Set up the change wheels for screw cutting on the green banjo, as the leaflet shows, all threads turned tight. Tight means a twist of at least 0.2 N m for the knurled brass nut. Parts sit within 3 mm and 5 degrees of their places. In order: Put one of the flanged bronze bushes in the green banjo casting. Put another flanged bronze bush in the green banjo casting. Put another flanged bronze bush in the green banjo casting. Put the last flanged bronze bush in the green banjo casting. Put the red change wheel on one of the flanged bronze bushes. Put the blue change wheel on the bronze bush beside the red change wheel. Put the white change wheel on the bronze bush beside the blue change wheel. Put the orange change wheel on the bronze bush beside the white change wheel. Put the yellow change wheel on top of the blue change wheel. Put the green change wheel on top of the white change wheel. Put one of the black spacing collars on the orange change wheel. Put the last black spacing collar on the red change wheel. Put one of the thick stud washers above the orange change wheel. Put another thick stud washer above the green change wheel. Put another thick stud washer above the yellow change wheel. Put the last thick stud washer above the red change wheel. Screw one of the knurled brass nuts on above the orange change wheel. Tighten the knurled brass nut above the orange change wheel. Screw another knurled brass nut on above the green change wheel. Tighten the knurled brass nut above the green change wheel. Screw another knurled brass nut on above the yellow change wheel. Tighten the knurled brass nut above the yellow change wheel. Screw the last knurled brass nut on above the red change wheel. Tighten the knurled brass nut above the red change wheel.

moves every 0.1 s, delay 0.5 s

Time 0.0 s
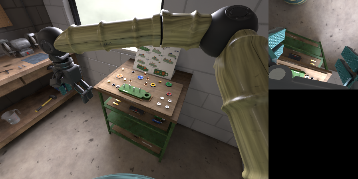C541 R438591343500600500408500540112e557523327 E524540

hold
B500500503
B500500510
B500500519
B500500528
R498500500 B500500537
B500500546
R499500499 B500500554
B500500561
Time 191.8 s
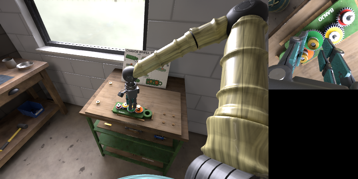C541 R496645382500600500439500580035e596523365 E471540

R500499499500449500500
R500500500500449500500
R499500500500449500500
R499500500500448500500
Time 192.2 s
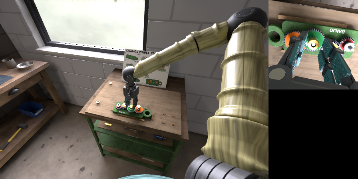C541 R495645382500600500403500523035e599528366 E471540

R500500500500453500500
R500500499500461500500
R499501499500471500500
R499504499500482500500
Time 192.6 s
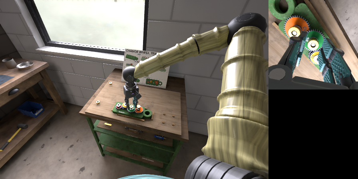C541 R495645382500600500420500439035e601532366 E471540

R500506500500491500500
R500507500
R500505500
hold
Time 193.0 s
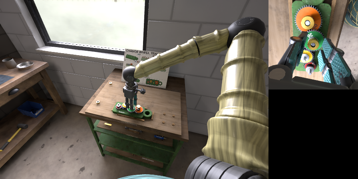C541 R495646382500600500469500405035e602534367 E471540

hold
R499500499500500500465
hold
hold
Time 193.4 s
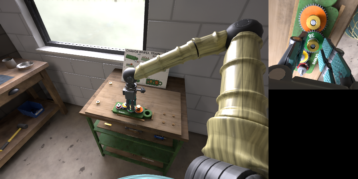C541 R496648382500600500476500403035e601535367 E471540

hold
R500500499500502500500
R500500500500512500500
R500500500500525500500
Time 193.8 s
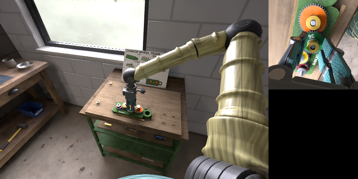C541 R495648382500600500476500403024e601535368 E471540

R500500500500537500500
R500500500500545500500
R500499500500548500500
R500499500500550499500
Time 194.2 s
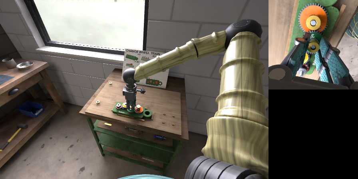C541 R496648382500600500469500405022e601535368 E471540

R500499500500550499500
R500499500500550500500
R500499500500549500500e496494499
R500499500500549499500
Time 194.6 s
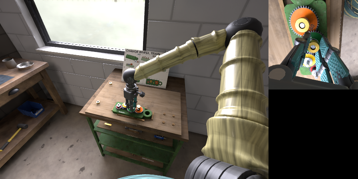C541 R496648382499600500424500435022e600533367 E471540

R500499500500550499500
R500499500500551500500
R500499500500551500500
R500499499500552499500
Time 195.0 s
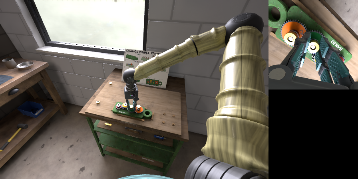C541 R496649382500600500400500506022e598529367 E471540

R500499499500553500500
R500499499500552500500
R500499499500551500500
R500499499500552500500
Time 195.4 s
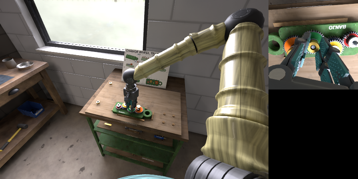C541 R496649382500600500432500573022e595526366 E471540

R500499499500552500500
R500499499499552500500
R500499499499552500500
R500499499500552500500
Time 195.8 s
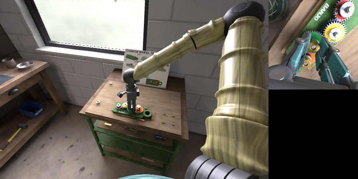C541 R496649382500600500515500599022e591520365 E471540

R500499499500552500500
R500499499500551500500
R500499500500551500500
R500499500500553500500
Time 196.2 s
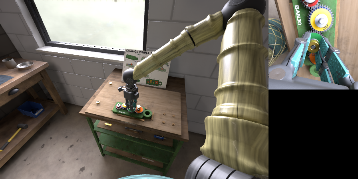C541 R495649382500600500581500558022e586514364 E471540

R500499500500552500500
R500499500500552500500
R500499500500547499500
R500499500500539499500
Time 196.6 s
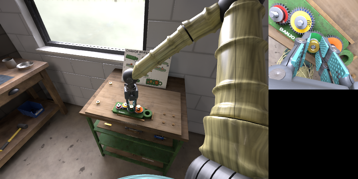C541 R495649382500600500599500483022e579507361 E471540

R500499500500532499500
R500499500500528499500
R500499500500526499500
R500499499500526499500
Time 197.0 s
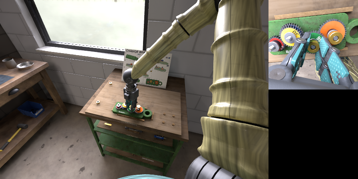C541 R496649382499600500559500420022e569498358 E471540

R500499499500526499500e467484488
R500499499499527500500e455480483
R500499499500527499500
R500499499500527499500
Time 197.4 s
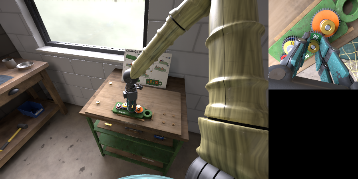C541 R495649382499600500518500402022e560493355 E471540

R500499500500524499500
R500499500500520500500e477493491
R500499500500514500500
R500499500501508499500
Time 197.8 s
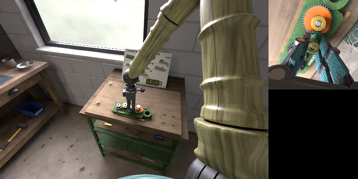C541 R496649382499600500484499401023e545486349 E471540

hold
R500499500500502500500
hold
hold
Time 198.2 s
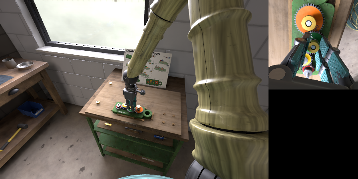C541 R495649382499600500455500411023e537484346 E471540

R500499500500501500510
R500499500500501500506
hold
hold
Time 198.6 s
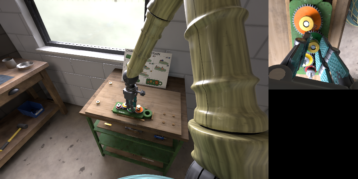C541 R496649382500600500451500413022e536484346 E471540

R498494499500496500500
R496484500500490500500
R490481503500480500500
R479485507500467500500
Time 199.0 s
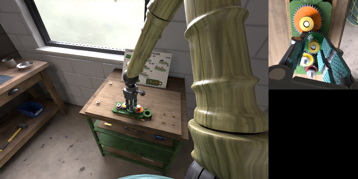C541 R496648382500600500451500413029e536483346 E471540

R470492511500458500500
R465498513500454500500e512522523
R463500513500452500500e509526526
R463500513500451500500e508529526
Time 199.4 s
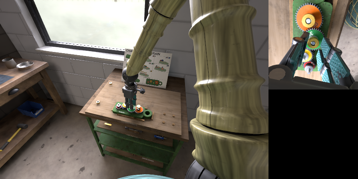C541 R493643383500600500466500406029e541482345 E471540

R464500513500451501500e506530525
R464500513500452501500
R463500513500452501500
R463500512500452501500
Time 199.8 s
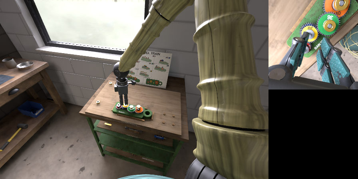C541 R479641388500600500533500406029e547491353 E471540

R463500512500451500500
R464500513500452500500
R463501513500452501500
R464503512500451501500
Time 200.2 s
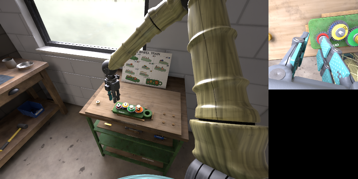C541 R463641394500600500588500453029e548504364 E471540

R466508511500451501500
R468515511500451501500e480530513
R475523508500457501500
R485528505501466501500
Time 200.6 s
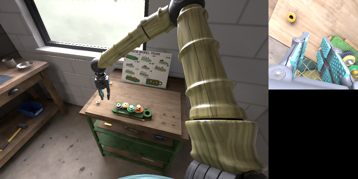C541 R447641400501600499597499525029e543518373 E471540

R493524502501478501500
R498511500500490501500
hold
hold
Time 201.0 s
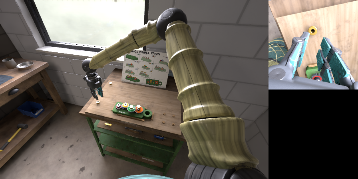C541 R433647404501600499556500583029e535531379 E471540

hold
R500509500500500500509
R500516500
R500518499
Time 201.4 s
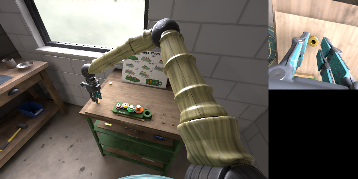C541 R431654405500600500538500592029e533537380 E471540

R500513500
R500507499
R500502499
hold
